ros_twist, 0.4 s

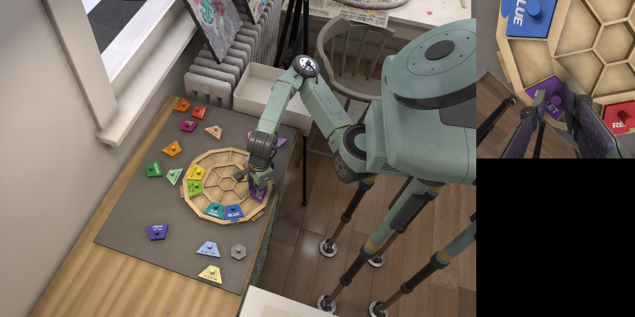R 518 52 56, -1 0 -100, 61 -80 -1, 24. Base. Camera 492 725 1172, 8 -57 -82, -99 -16 2

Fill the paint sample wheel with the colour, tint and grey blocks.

twist: {linear: {x: 0.001, y: -0.001, z: 0.024}, angular: {x: 0.00, y: 0.00, z: 0.00}}
gripper: {position: 0.038}
cmd_vel: {linear: {x: 0.000, y: 0.000}, angular: {z: 0.000}}
